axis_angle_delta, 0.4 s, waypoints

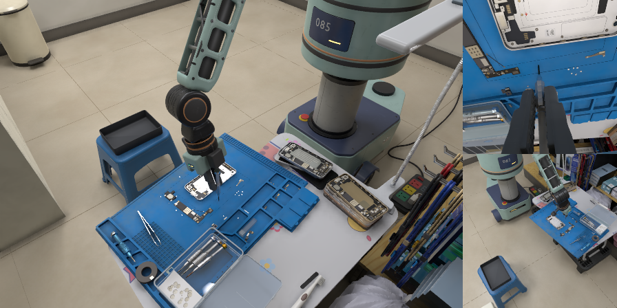R 675 126 475, -5 29 -95, -98 -17 0, 10. Camera 945 521 1083, -44 -55 -71, -77 63 -1

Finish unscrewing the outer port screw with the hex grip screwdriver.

position: 0.1 -0.7 -0.2; rotation: -0.98 -0.18 0.00 17.0; gripper: 0.0
